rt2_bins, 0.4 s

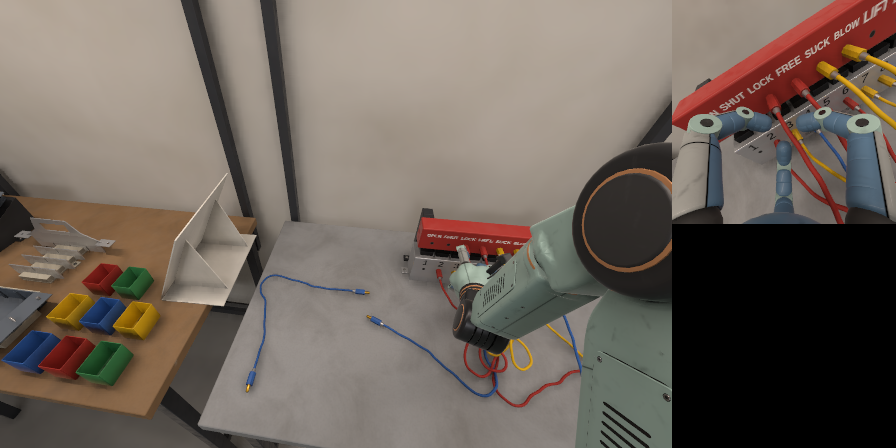R 558 -49 1029, 91 -22 -35, -42 -50 -76, 30, tips 0 -23 132, 20 11 133, -20 12 133. Base. Camera 54 222 1565, 75 11 -66, 14 -99 0

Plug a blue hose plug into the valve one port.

0 89 144 150 128 128 128 200 128 128 128 128 128 128 128 128 128 128 128 128
